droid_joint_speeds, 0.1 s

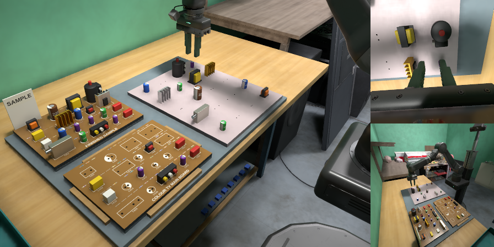R joints 3 58 53 0 69 -92, 713 -96 864, -1 0 -100, 100 -1 -1, 27. Torso joints 417. Camera 112 680 1291, 50 -62 -60, -77 -64 1

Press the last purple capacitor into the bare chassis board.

[0.12, 0.28, -0.26, 0.00, -0.02, -0.12, 0.75, 0.002]
